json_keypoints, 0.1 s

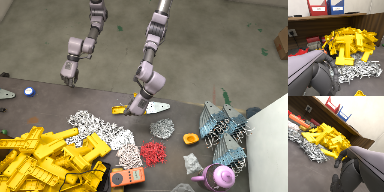R 546 -284 98, 38 -5 -93, 91 -17 38, 7, tips 15 31 108, 22 62 110, 5 43 74, -11 40 66, -27 38 59. L 690 35 165, -6 -50 -86, -98 19 -4, 0, tips 15 -39 108, 21 -51 109, 5 -44 65, -12 -42 57, -28 -40 52. Base. Camera 1059 124 1132, -42 -1 -91, -8 100 3
{"right": {"points": [500.5, -278.7, 209.5, 533.4, -281.9, 93.4, 558.0, -286.4, 103.6], "thumb": [15.2, 30.8, 108.4], "index": [22.2, 62.0, 109.6], "middle": [5.0, 43.5, 74.0], "ring": [-11.3, 40.3, 66.0], "little": [-27.0, 37.5, 59.5]}, "left": {"points": [697.8, 95.6, 268.4, 680.5, 37.1, 164.6, 700.1, 33.4, 165.3], "thumb": [15.3, -39.4, 107.6], "index": [21.3, -51.5, 109.2], "middle": [5.0, -44.0, 65.0], "ring": [-11.7, -41.8, 57.0], "little": [-27.6, -39.6, 51.8]}, "base": [0.0, 0.0, 0.000]}

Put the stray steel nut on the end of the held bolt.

{"right": {"points": [499.3, -277.6, 208.8, 532.5, -280.8, 92.8, 556.5, -285.2, 102.8], "thumb": [15.3, 30.9, 108.4], "index": [22.2, 61.6, 109.7], "middle": [5.0, 43.6, 73.3], "ring": [-11.4, 40.3, 65.3], "little": [-27.1, 37.5, 59.6]}, "left": {"points": [696.8, 96.6, 267.9, 679.4, 38.1, 164.0, 699.1, 34.4, 164.8], "thumb": [16.5, -42.7, 105.9], "index": [21.3, -47.5, 106.2], "middle": [5.0, -44.0, 65.8], "ring": [-11.4, -41.1, 57.6], "little": [-27.4, -39.7, 51.7]}, "base": [-18.7, 50.9, 0.088]}
